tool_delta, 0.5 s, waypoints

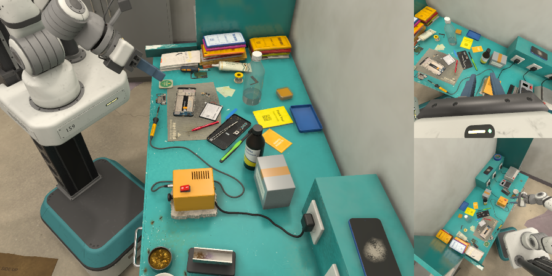R -123 483 644, 69 71 14, 46 -28 -84, 32. Camera 869, 0 74 67, 100 0 0

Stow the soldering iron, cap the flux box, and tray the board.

R434408663513448455500
